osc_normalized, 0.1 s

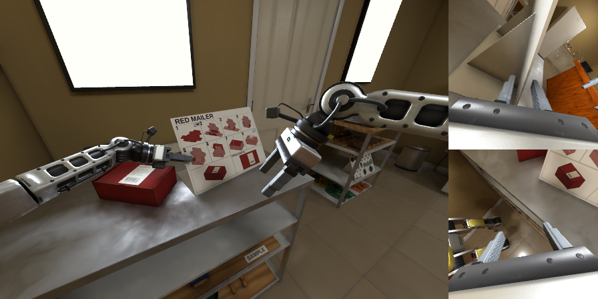R 426 -113 1040, 9 49 -86, 98 -18 0, 80. L 626 123 986, 36 -85 -37, -71 -51 48, 34. Base. Camera 132 -2 1259, 90 -2 -43, -3 -100 0

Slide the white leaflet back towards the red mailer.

[0.000, 0.000, 0.000, 0.000, 0.000, 0.000, -0.45, -0.023, 0.063, 0.037, 0.000, 0.000, 0.000, 0.38, 0.000, 0.000, 0.000]
